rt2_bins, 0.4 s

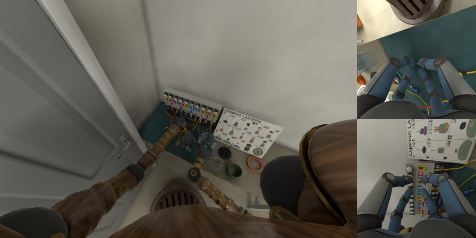R 453 -300 215, 80 -60 0, 42 57 -71, 35, tips 0 -27 179, 28 0 179, 0 27 179, -28 0 179. L 470 -172 32, -29 -23 -93, 7 96 -26, 20, tips 0 20 179, 19 0 179, 0 -19 179, -20 0 179. Base. Head -10 54. Camera 105 -15 983, 57 -10 -81, -18 -98 0

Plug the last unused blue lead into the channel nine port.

0 128 128 128 128 128 128 210 128 128 128 128 128 128 128 128 128 128 128 128 149 119 157 128 128 128 230 128 127 128 128 128 128 128 128 128 128 128 128 128 128 128 128 128
